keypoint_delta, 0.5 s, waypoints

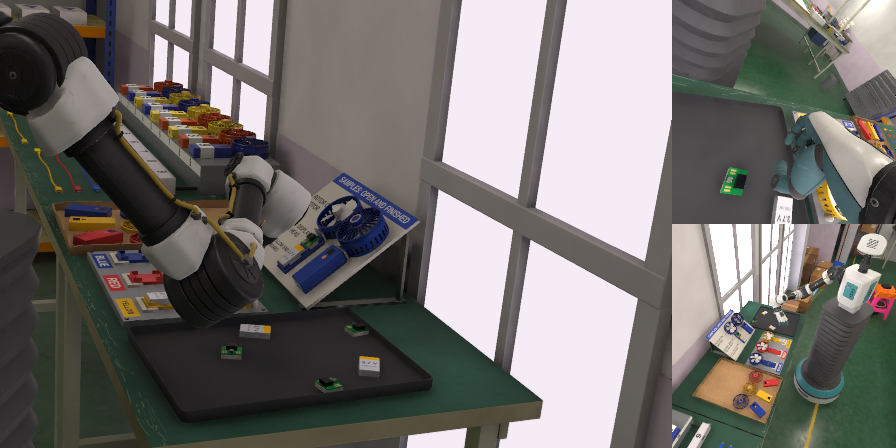R -152 592 1463, 0 100 0, -98 0 17, 15, tips 17 26 106, 17 68 108, 6 44 75, -10 40 66, -21 39 60. Base. Camera 645, 3 28 96, 100 -9 0

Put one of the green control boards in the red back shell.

R543510465495499508503499492t500500500i500500499m500500500r499500500l500500500 B500500500
